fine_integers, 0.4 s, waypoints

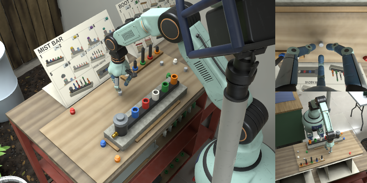R 540 8 83, -2 -1 -100, 50 87 -1, 34, tips 0 -25 146, 21 12 146, -22 12 146. Base. Camera -176 682 1082, 46 -51 -73, -74 -67 0
53951,809,8342,-8029,-30206,163,3404,0,-2540,14595,2148,1228,14619,-2165,1234,14632,0,0,0

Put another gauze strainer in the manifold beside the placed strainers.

54431,736,7310,-8053,-30300,133,3424,0,-2461,14595,2140,1264,14616,-2178,1229,14627,-21,15,0
